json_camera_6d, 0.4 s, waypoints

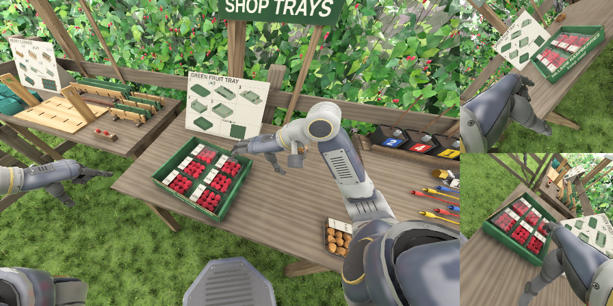R 87 43 505, -1 66 75, -91 -32 27, 96, tips 15 -37 106, 21 130 107, 4 131 108, -13 131 105, -30 124 84. L -420 105 463, 9 57 82, -63 67 -40, 72, tips 15 12 123, 15 -105 124, 6 -44 75, -10 -40 67, -22 -39 60. Base. Head -6 49. Camera 580, 0 -66 -75
{"right": {"position": [0.087, 0.043, 0.505], "rotation": [-0.419, 0.678, -0.603, -0.908, -0.318, 0.273], "gripper": 0.096, "thumb": [0.015, -0.037, 0.106], "index": [0.021, 0.130, 0.107], "middle": [0.004, 0.131, 0.108], "ring": [-0.013, 0.131, 0.105], "little": [-0.030, 0.124, 0.084]}, "left": {"position": [-0.420, 0.105, 0.463], "rotation": [0.773, 0.477, -0.418, -0.629, 0.666, -0.401], "gripper": 0.072, "thumb": [0.015, 0.012, 0.123], "index": [0.015, -0.105, 0.124], "middle": [0.006, -0.044, 0.075], "ring": [-0.010, -0.040, 0.067], "little": [-0.022, -0.039, 0.060]}, "base": [0.000, 0.000, 0.000], "head": [-0.099, 0.849]}

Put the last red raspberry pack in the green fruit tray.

{"done": true}
